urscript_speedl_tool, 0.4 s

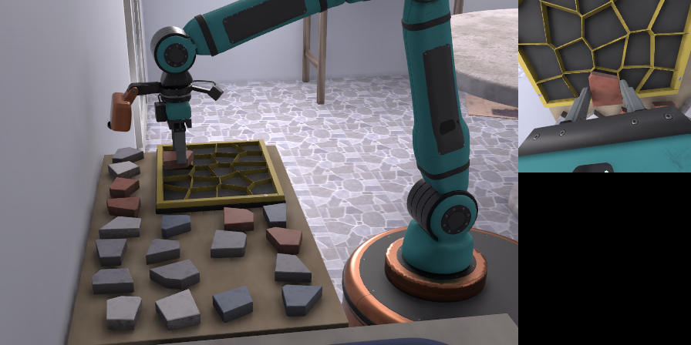R -176 559 1346, 0 100 0, 23 0 -97, 53. Camera 1423, 0 41 91, 100 1 0

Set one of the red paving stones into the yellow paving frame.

speedl(in_tool([-0.003, 0.003, 0.034, 0.00, 0.00, -0.02]), a=5)
rq_move(141)
